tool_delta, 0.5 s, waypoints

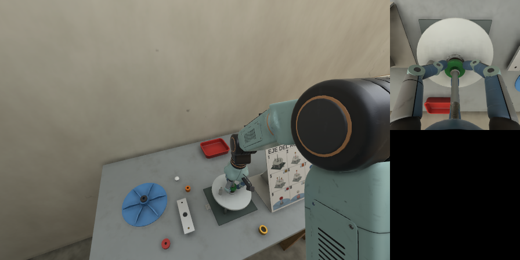R 164 605 384, 0 100 1, -99 0 17, 34, tips 0 -25 146, 21 14 146, -22 13 146. Base. Camera 721, 0 61 79, 100 0 0

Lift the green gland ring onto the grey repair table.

R500500494500500500485t500518492i480485489m519489491
